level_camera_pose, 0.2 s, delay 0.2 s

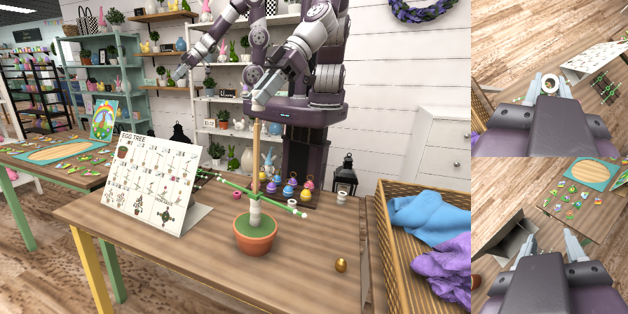R -283 45 1152, -71 66 -24, -33 0 94, 56. L 52 70 564, -65 72 -22, -33 -1 94, 31. Base. Camera 1269, 0 36 93, 100 1 0
R429511538429566476467500594056 L513518391435572478467499594031 B500500500

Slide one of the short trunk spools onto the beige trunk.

L513522392435573478467499594022
